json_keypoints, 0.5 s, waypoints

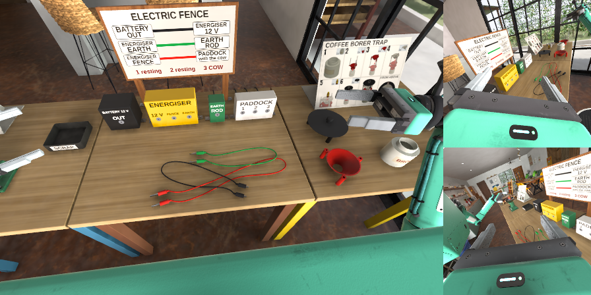R 425 -315 399, 30 95 -8, 93 -31 -19, 102. L 488 415 336, 54 -84 -7, -79 -47 -40, 110. Base. Camera 126 -8 692, 60 -7 -80, -11 -99 0
{"right": {"points": [389.2, -429.2, 408.6, 368.2, -296.2, 411.2, 481.9, -333.9, 387.4]}, "left": {"points": [423.1, 515.6, 344.6, 436.5, 384.2, 310.1, 538.8, 445.3, 362.1]}, "base": [0.0, 0.0, 0.000]}

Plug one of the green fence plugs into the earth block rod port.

{"right": {"points": [457.5, -345.3, 350.7, 442.0, -222.7, 320.8, 522.6, -243.7, 310.6]}, "left": {"points": [423.4, 515.7, 344.3, 436.8, 384.4, 309.8, 539.0, 445.5, 361.9]}, "base": [0.1, 0.1, 0.000]}
